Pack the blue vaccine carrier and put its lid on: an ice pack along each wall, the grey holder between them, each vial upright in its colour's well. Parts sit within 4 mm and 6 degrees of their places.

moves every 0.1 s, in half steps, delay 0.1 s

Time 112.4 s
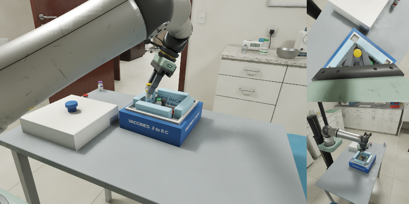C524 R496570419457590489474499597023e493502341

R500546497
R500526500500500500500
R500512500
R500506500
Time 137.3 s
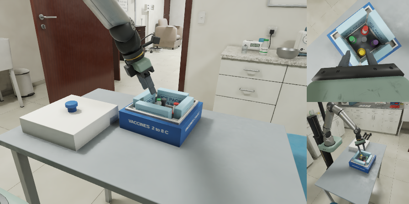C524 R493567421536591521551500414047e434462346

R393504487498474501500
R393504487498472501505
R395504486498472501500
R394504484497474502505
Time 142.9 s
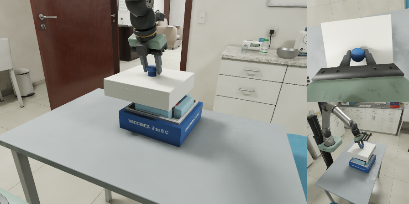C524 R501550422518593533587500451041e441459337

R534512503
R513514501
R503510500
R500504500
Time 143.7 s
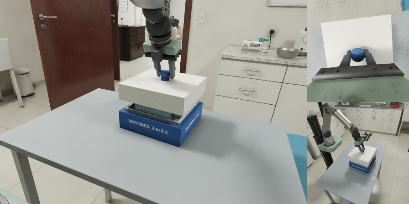C524 R510554423519592534587500450041e446462340

R499510498
R497524500498498501500
R498532501
R500532500
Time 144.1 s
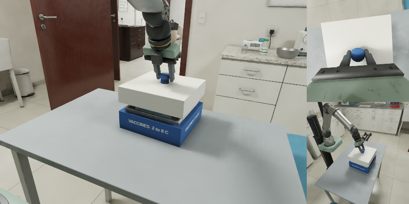C524 R510557423518593533587500451041e447463341

R499530498
R500526500
R500520500
R499512498
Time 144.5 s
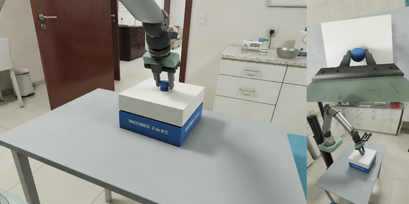C524 R510564423518593533587500451041e449465343

R499504498
hold
hold
R500504500500500500525
hold
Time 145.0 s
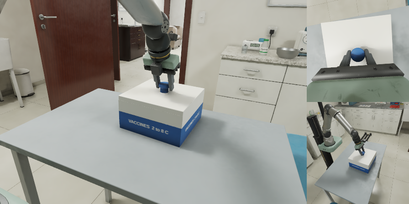C524 R510565423519592533587500451041e449465343

hold
hold
R499490498
R495472493
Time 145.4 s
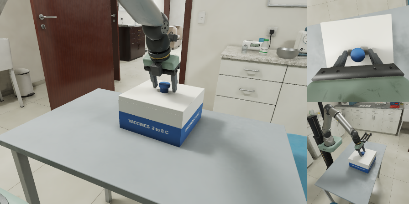C524 R510565423518592533587501451066e449465344

R492452486
R487436478
R481428467
R475428457
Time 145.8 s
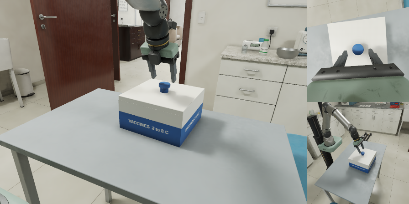C524 R507553419519592533587500451066e445461338

R475438454
R478448462
R485462472498500501500
R489476481
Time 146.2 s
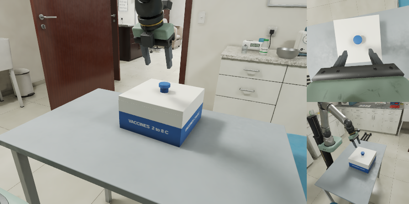C524 R502540410519592534587500451066e436455327

R495488489
hold
R500500500
hold
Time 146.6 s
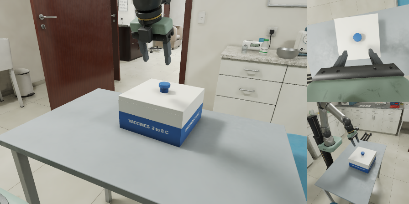C524 R501538408518593533587500451066e434454324

hold
hold
hold
hold
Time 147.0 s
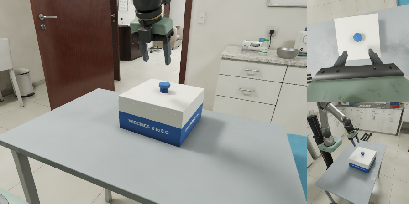C524 R501538408518593533587500451066e434454324

hold
hold
hold
hold
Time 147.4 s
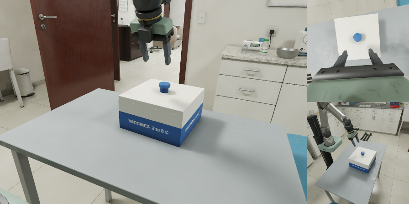C524 R501538408518593533587500451066e434454324

done
